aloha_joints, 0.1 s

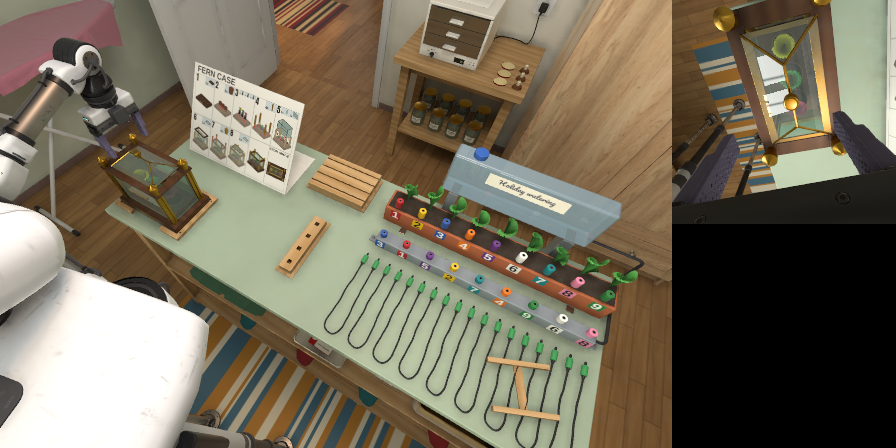R joints -83 110 77 82 -109 -107 99, 652 337 278, -4 0 -100, 97 -22 -4, 90. Torso joints 608. Base. Camera 155 -369 916, 54 15 -83, 29 -96 1
[-1.452, 1.918, 1.342, 1.440, -1.905, -1.870, 1.721, 0.82, 0.608, 0.000, 0.000, 0.000]

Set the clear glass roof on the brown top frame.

[-1.539, 1.945, 1.273, 1.574, -1.975, -1.887, 1.644, 0.82, 0.608, 0.000, 0.000, 0.000]
